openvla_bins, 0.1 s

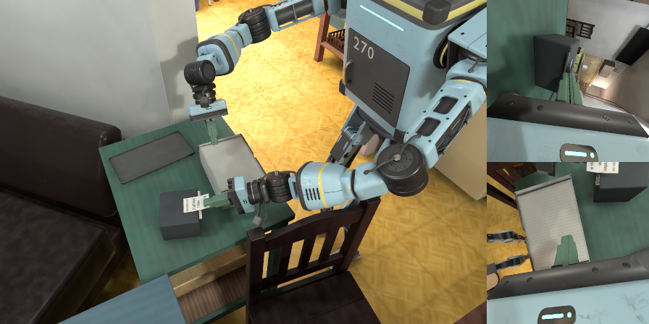R -91 -67 1052, 17 94 31, -93 26 -25, 0. L -99 116 952, -96 23 14, -26 -66 -71, 0. Base. Camera 856, 0 -69 -72

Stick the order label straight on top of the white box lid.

128 128 128 128 128 128 1 131 121 126 128 127 127 1 128 128 128
